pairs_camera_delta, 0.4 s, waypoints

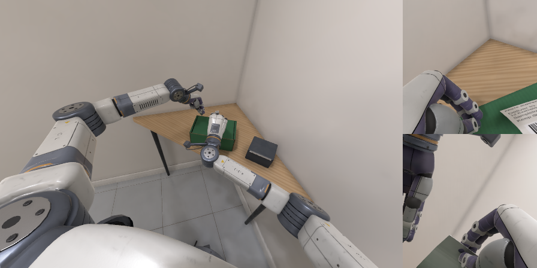R 72 -79 656, 23 -34 91, 10 -92 -37, 0, tips 15 41 123, 23 51 124, 8 50 125, -10 43 56, -22 42 50. L 1 -118 729, 38 70 60, -23 71 -67, 0, tips 15 -42 124, 24 -50 125, 7 -50 125, -10 -40 62, -21 -40 56. Base. Head 22 45. Camera 592, 0 -71 -71

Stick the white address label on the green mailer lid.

R: position x=-10 y=-4 z=+4 rotation rx=+0.0 ry=-0.3 rz=-0.3 thumb thumb_x=-1 thumb_y=+18 thumb_z=-8 index index_x=-2 index_y=-6 index_z=-2 middle middle_x=-4 middle_y=-12 middle_z=-7 ring ring_x=+0 ring_y=+0 ring_z=+0 little little_x=+1 little_y=-1 little_z=+1 | L: position x=+1 y=+1 z=+0 rotation rx=+0.1 ry=-0.2 rz=+0.4 thumb thumb_x=+0 thumb_y=-3 thumb_z=-1 index index_x=-1 index_y=+2 index_z=-1 middle middle_x=+0 middle_y=+1 middle_z=-1 ring ring_x=+0 ring_y=-1 ring_z=+0 little little_x=+1 little_y=+0 little_z=+0 | base forward=+0 left=+0 turn_left=+0.0
